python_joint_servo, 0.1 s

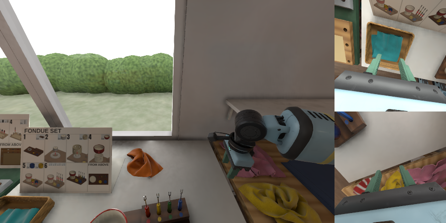R joints 124 51 -99 115 92 -85 -19, 464 -234 185, 6 -1 -100, 99 -14 6, 50. L joints 134 97 -104 109 86 -97 11, 350 564 186, 0 5 -100, -1 -100 -5, 49. Torso joints 431. Base. Head 0 29. Camera 192 0 578, 88 0 -48, 0 -100 0
right.servo_j([2.162, 0.890, -1.731, 2.001, 1.605, -1.483, -0.331])
right.gripper.move(0.050)
left.servo_j([2.333, 1.700, -1.820, 1.897, 1.509, -1.686, 0.185])
left.gripper.move(0.049)
torso.move(0.431)
base.move(0.000, 0.000, 0.000)
head.move(0.000, 0.499)

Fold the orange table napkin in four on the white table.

right.servo_j([2.151, 0.764, -1.729, 1.904, 1.618, -1.466, -0.424])
left.servo_j([2.336, 1.702, -1.817, 1.898, 1.511, -1.690, 0.185])
torso.move(0.430)
head.move(0.002, 0.500)
